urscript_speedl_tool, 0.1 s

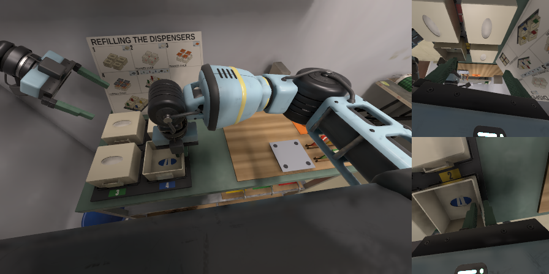R -78 393 214, 0 100 1, 99 0 14, 16. L -316 261 319, 63 77 9, 0 -11 99, 110. Base. Head -8 55. Camera 1303, 0 82 57, 100 0 0

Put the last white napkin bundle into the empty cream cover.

speedl(in_tool([0.001, 0.015, -0.086, 0.00, 0.00, 0.00]), a=5) # right
rq_move(219) # right
speedl(in_tool([0.000, 0.000, 0.000, 0.00, 0.00, 0.00]), a=5) # left
rq_move(0) # left
set_base([0.000, 0.000, 0.00])
set_head([0.00, 0.00])
